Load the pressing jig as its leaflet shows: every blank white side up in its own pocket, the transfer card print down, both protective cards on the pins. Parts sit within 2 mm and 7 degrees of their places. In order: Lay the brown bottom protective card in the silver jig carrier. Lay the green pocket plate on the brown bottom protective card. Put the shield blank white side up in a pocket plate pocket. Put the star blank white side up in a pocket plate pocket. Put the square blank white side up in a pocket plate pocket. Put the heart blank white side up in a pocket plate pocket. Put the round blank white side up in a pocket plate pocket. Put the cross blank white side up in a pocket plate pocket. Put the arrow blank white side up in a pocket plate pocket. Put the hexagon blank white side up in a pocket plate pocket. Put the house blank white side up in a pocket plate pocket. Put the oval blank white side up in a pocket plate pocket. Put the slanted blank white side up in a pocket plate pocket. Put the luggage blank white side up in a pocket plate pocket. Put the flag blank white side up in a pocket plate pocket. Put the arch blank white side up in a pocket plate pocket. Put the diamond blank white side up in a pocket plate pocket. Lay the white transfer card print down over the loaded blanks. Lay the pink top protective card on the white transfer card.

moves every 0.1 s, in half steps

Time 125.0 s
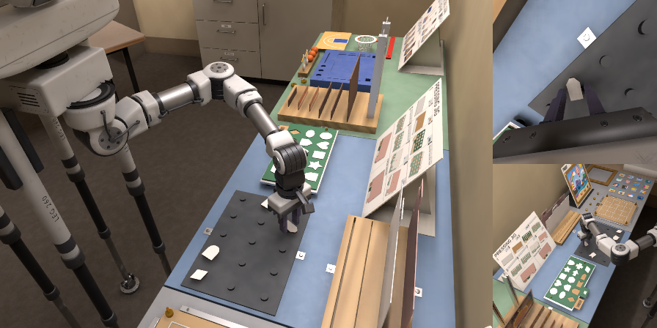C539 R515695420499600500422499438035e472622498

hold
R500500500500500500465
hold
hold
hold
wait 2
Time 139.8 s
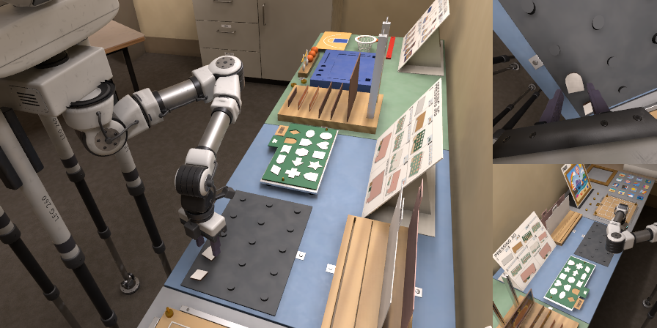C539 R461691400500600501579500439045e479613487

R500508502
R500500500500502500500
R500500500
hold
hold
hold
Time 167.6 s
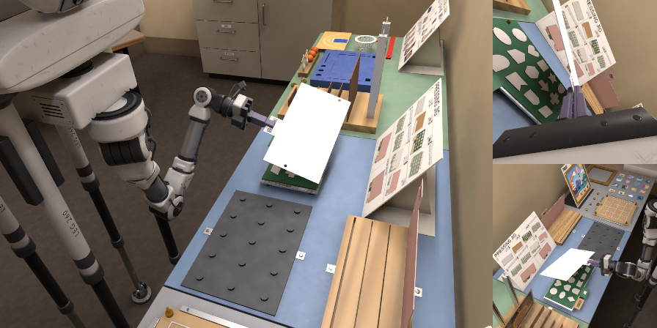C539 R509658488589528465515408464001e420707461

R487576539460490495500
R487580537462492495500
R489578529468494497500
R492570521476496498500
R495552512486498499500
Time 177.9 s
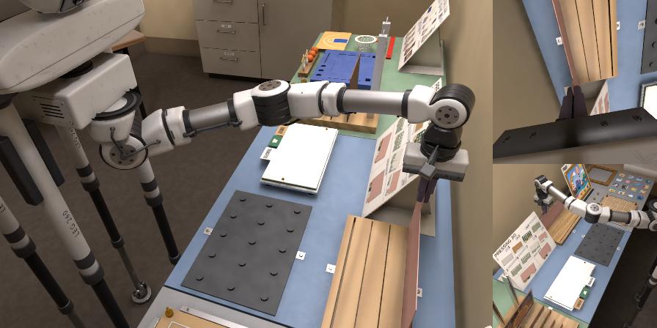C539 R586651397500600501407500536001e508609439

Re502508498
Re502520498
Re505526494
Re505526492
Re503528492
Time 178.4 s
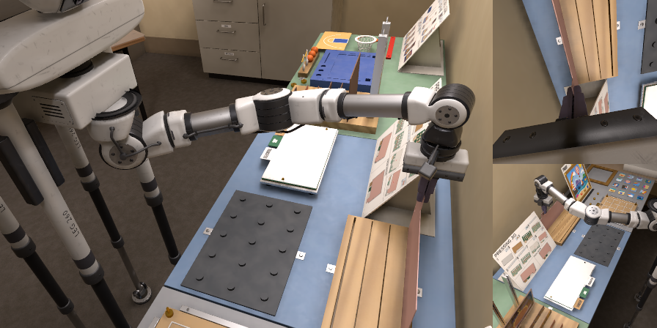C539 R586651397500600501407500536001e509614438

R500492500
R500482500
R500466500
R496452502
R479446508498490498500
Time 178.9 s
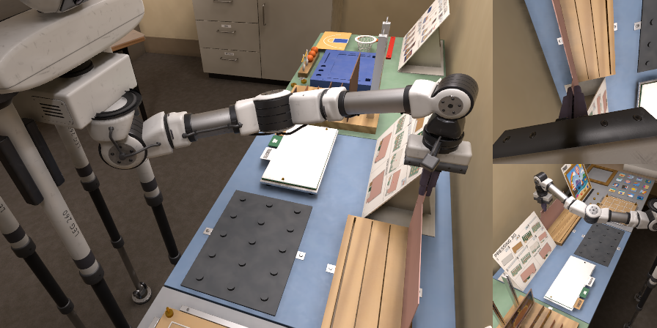C539 R586644397500600501407500536001e509612436

R456448516498480496500
R433458530496470496500
R414468537495462494500
R406474542495458494500
R404478542493458493500
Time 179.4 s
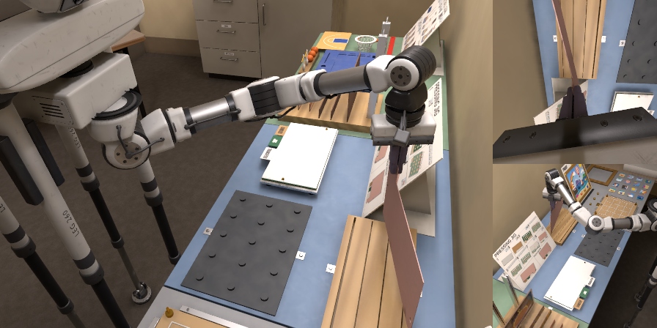C539 R568634404507600499401507509001e504615459

R406480544491456493500
R410482546491456493500
R413484549489456493500e453514582
R419484551489454493500
R425484554487454493500
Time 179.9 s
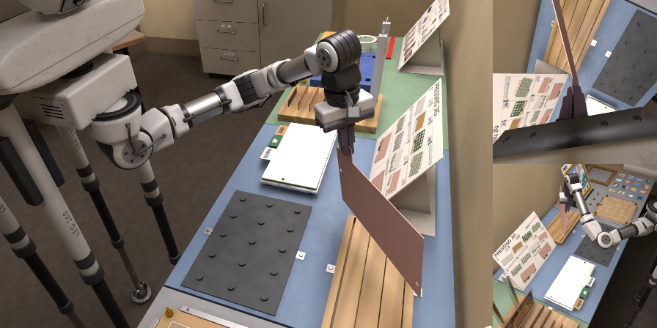C539 R545629416517598495406514469001e492620482

R431484554485456491500
R439490555483456490500
R445492553481456490500
R453494554481456490500
R461496555479456490500
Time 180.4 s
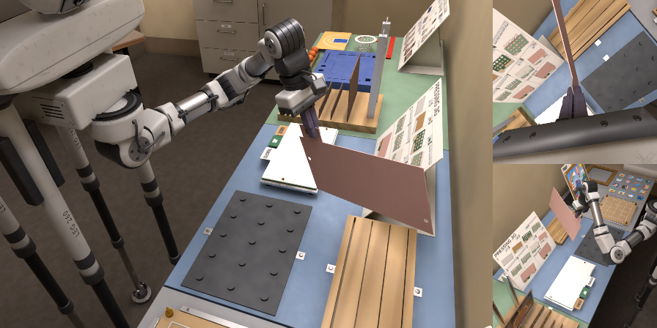C539 R530627430530595489428515433001e477627498

R467498553477456490500e442544539
R473502552477458490500e445548531
R477504552477460490500
R480508550475460490500
R482508551471462489500
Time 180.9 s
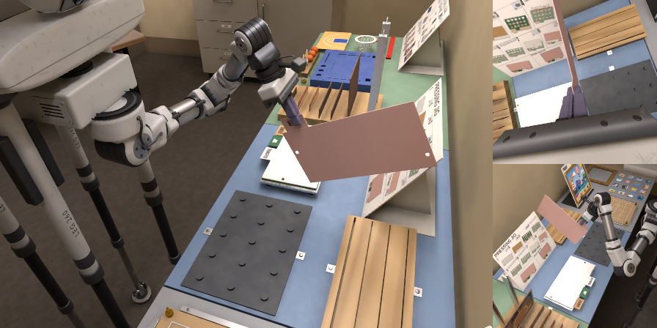C539 R523627444544588483460503408001e462640506

R484510551471464489500
R486514551471464487500
R486516551469464487500
R486516549467466487500
R486518549465470487500
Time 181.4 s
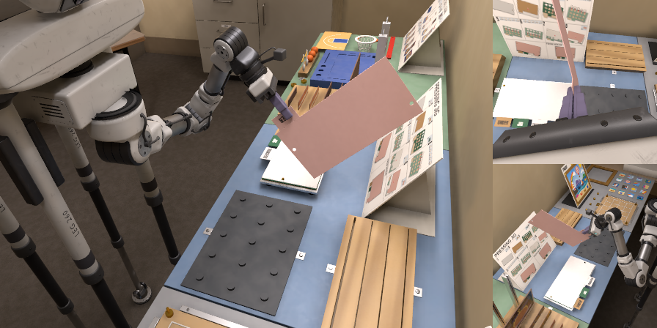C539 R518631457560577477490478403001e445659507

R486522549465472487500
R486526547463472487500
R486530545461472487500
R486532543461474487500
R484536541461476489500
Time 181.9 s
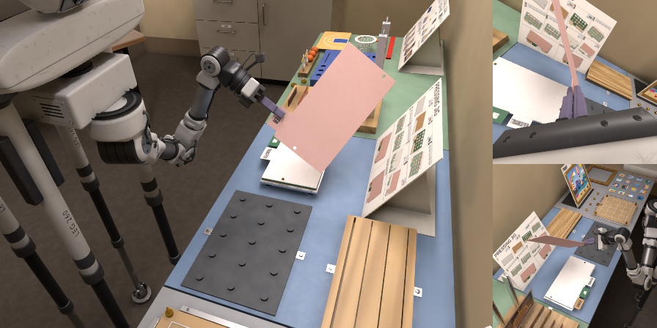C539 R515638469575559471509446416001e429683495

R483540539459478488500
R481546534459480490500e458578406
R479550528459482490500e467572397
R478554524457484490500e478566386
R476560520457484492500
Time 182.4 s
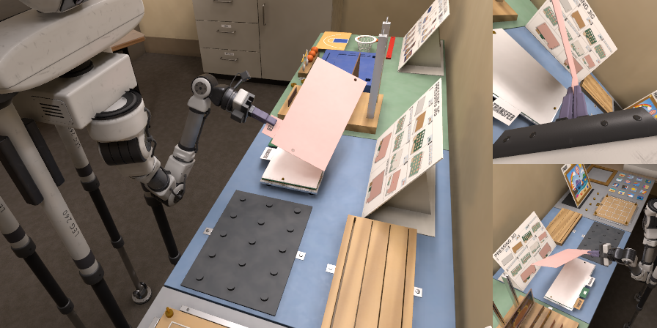C539 R510650478586538466515418445001e420703468

R477566516456486494500
R475570512458488494500
R475576510460492495500
R475580508460492495500
R480576504466494497500
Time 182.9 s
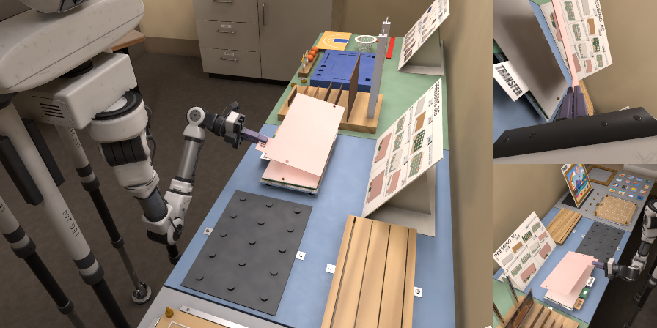C539 R503668481591520464514403482001e423712436

R484570503476496498500
R490552501488500499500
R496532498494500499500
R498514500
R500506500
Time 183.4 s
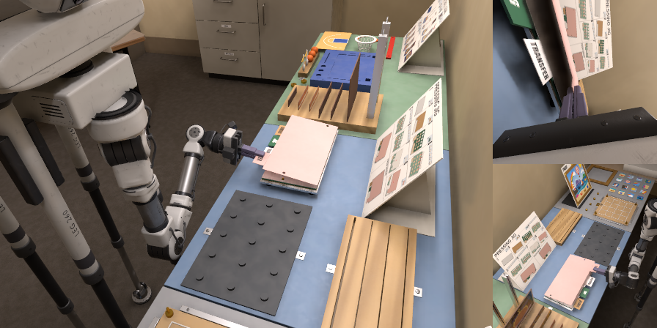C539 R501680481592514464513401495001e425712424

hold
hold
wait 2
R500498500
R500496500
hold
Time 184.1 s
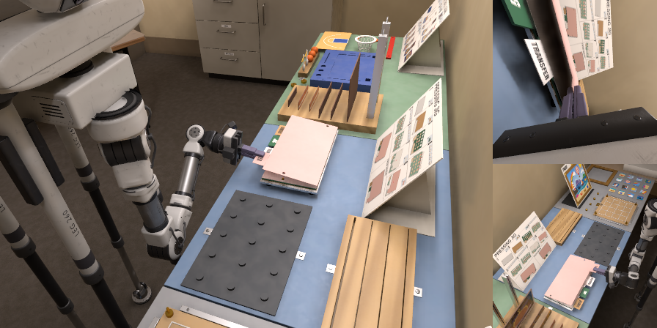C539 R501680481592514464513401494001e425712425

hold
hold
R498504502
R498510502
R498512502
R500510500
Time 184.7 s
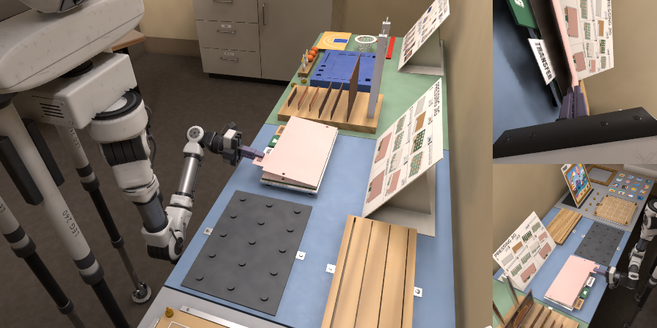C539 R500682482592514464513401494001e425712424

R500506500
hold
hold
hold
R500500500500500500522
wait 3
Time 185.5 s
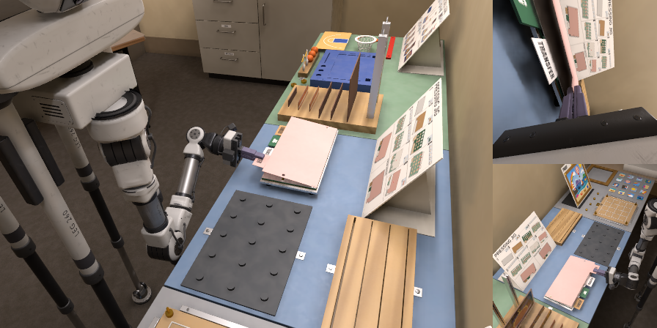C539 R500682482592514464513401494006e425712424

hold
hold
R500500500500500500523
hold
hold
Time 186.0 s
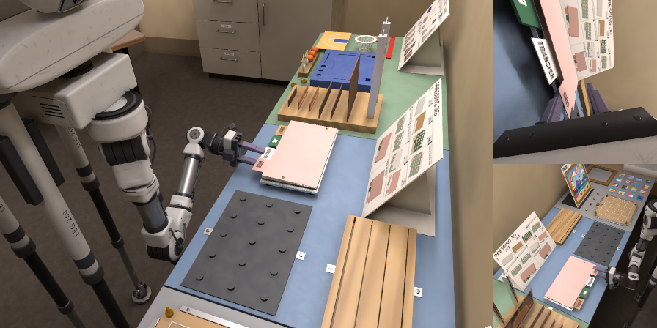C539 R501682482592514464513401494046e425712424

hold
R502500498500500500522
hold
R502500498
R502500500
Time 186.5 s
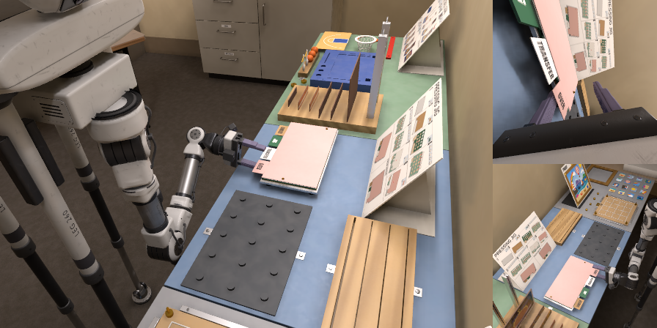C539 R501682481592514464513401494068e425712424

hold
hold
hold
R490500503
R475500510
R454498518
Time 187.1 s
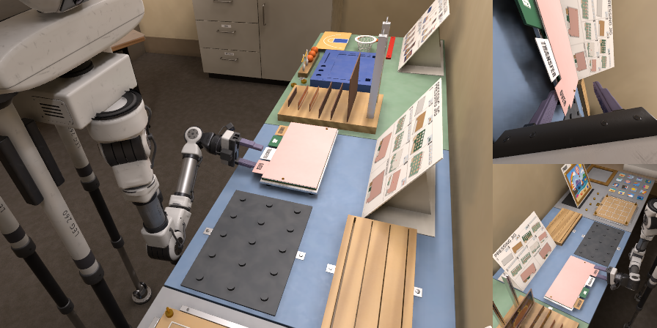C539 R498682483592514464513401494068e425712424

R442492523500500504500
R448468520505500516500
R463442513510502527500
R477430508511502531500
R483432507511500531500
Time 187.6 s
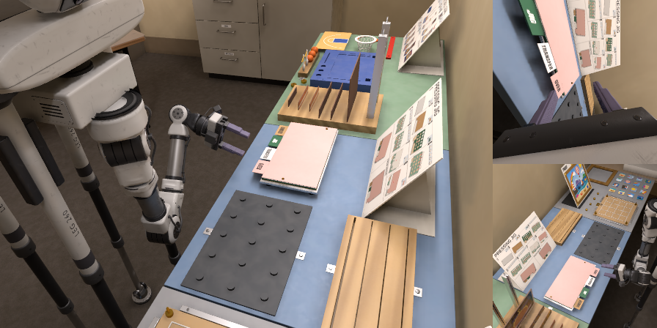C539 R487671487587534465532406488068e420712439

R488446503510500523500
R492466501507500515500
R496484500
R500494500500500502500
hold
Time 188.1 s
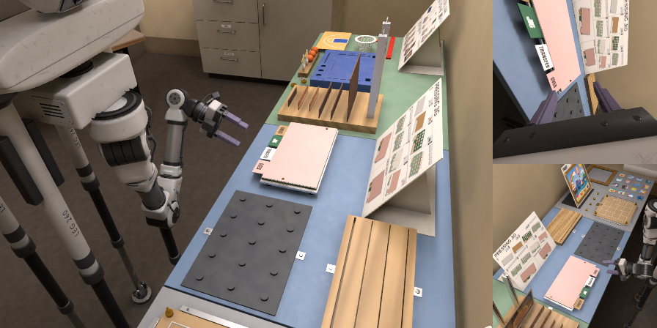C539 R485664487584544467541410485068e418709453

hold
hold
hold
hold
hold
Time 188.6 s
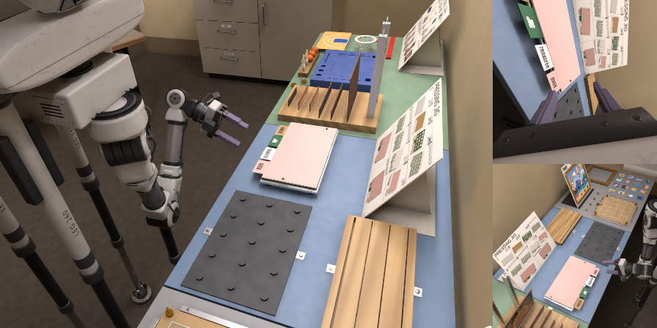C539 R485664487584544467541410485068e418709453

hold
hold
hold
hold
hold
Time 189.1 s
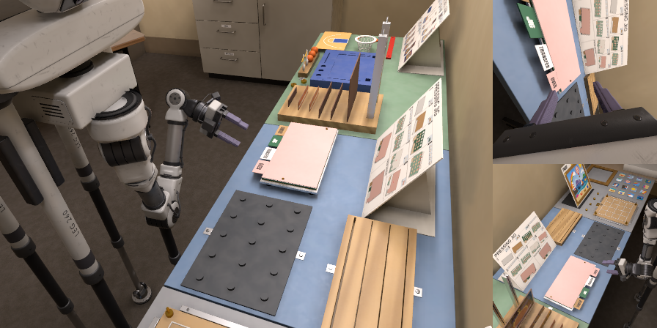C539 R485664487584544467541410485068e418709453

done
